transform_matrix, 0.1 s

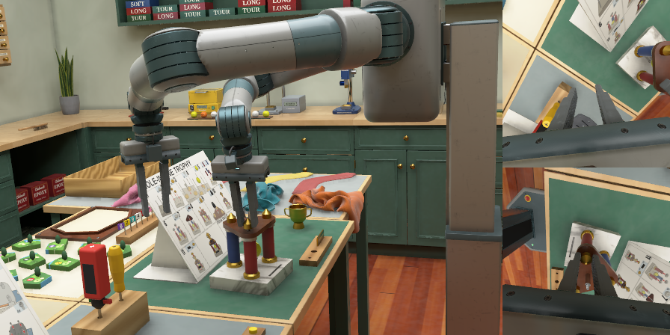R 400 184 180, 1 -20 -98, 100 2 0, 24. L 583 300 237, 0 0 -100, -73 -69 0, 39. Base. Camera -126 1547 642, 34 -91 -22, -94 -34 -6
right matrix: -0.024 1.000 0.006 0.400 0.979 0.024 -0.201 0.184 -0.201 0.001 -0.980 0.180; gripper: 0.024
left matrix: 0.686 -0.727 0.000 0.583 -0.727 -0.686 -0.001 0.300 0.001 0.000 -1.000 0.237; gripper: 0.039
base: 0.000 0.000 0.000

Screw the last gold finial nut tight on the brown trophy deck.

right matrix: -0.024 1.000 0.007 0.399 0.979 0.024 -0.201 0.183 -0.201 0.002 -0.980 0.174; gripper: 0.014
left matrix: 0.685 -0.728 0.000 0.583 -0.728 -0.685 0.000 0.300 0.000 0.000 -1.000 0.237
